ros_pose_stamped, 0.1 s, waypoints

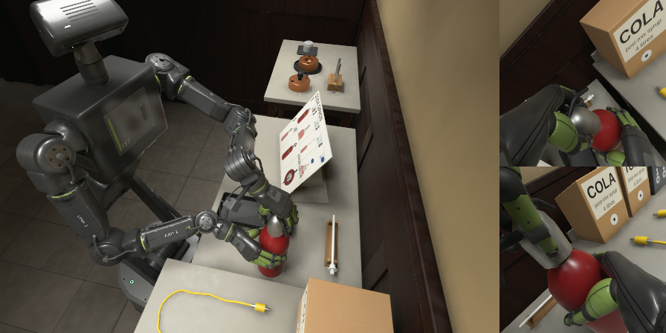R 579 -24 143, 64 65 -41, 71 -70 1, 90, tips 15 -3 125, 21 104 123, 5 99 125, -13 101 122, -28 103 103. L 574 -34 255, 1 0 -100, -99 -12 -1, 44, tips 11 -19 124, 22 -77 126, 4 -79 126, -13 -75 121, -28 -72 109. Base. Camera 695 -473 966, -29 63 -72, 91 42 1
right_pose: {position: {x: 0.5788, y: -0.0238, z: 0.1426}, orientation: {x: -0.775, y: -0.327, z: -0.500, w: 0.206}}
right_gripper: {position: 0.0895}
right_thumb: {thumb_x: 0.0147, thumb_y: -0.0029, thumb_z: 0.1252}
right_index: {index_x: 0.0208, index_y: 0.1041, index_z: 0.1233}
right_middle: {middle_x: 0.0051, middle_y: 0.0992, middle_z: 0.1255}
right_ring: {ring_x: -0.0126, ring_y: 0.1012, ring_z: 0.1216}
right_little: {little_x: -0.0281, little_y: 0.1035, little_z: 0.1027}
left_pose: {position: {x: 0.5743, y: -0.0335, z: 0.2545}, orientation: {x: -0.749, y: 0.662, z: -0.004, w: 0.004}}
left_gripper: {position: 0.0436}
left_thumb: {thumb_x: 0.0105, thumb_y: -0.0193, thumb_z: 0.1241}
left_index: {index_x: 0.0223, index_y: -0.0769, index_z: 0.1256}
left_middle: {middle_x: 0.0041, middle_y: -0.0789, middle_z: 0.1260}
left_ring: {ring_x: -0.0126, ring_y: -0.0746, ring_z: 0.1209}
left_little: {little_x: -0.0276, little_y: -0.0716, little_z: 0.1092}
base: {forward: 0.0000, left: 0.0000, turn_left: 0.000}

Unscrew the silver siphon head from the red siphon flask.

right_pose: {position: {x: 0.5792, y: -0.0248, z: 0.1424}, orientation: {x: -0.778, y: -0.323, z: -0.498, w: 0.206}}
right_gripper: {position: 0.0739}
right_thumb: {thumb_x: 0.0160, thumb_y: 0.0311, thumb_z: 0.1263}
right_index: {index_x: 0.0207, index_y: 0.0935, index_z: 0.1260}
right_middle: {middle_x: 0.0043, middle_y: 0.0817, middle_z: 0.1243}
right_ring: {ring_x: -0.0124, ring_y: 0.0949, ring_z: 0.1227}
right_little: {little_x: -0.0281, little_y: 0.1020, little_z: 0.1040}
left_pose: {position: {x: 0.5732, y: -0.0325, z: 0.2534}, orientation: {x: -0.747, y: 0.665, z: -0.001, w: 0.002}}
left_gripper: {position: 0.0501}
left_thumb: {thumb_x: 0.0062, thumb_y: -0.0139, thumb_z: 0.1230}
left_index: {index_x: 0.0224, index_y: -0.0794, index_z: 0.1251}
left_middle: {middle_x: 0.0042, middle_y: -0.0839, middle_z: 0.1254}
left_ring: {ring_x: -0.0126, ring_y: -0.0809, ring_z: 0.1209}
left_little: {little_x: -0.0276, little_y: -0.0787, little_z: 0.1093}
base: {forward: -0.0001, left: 0.0003, turn_left: 0.000}
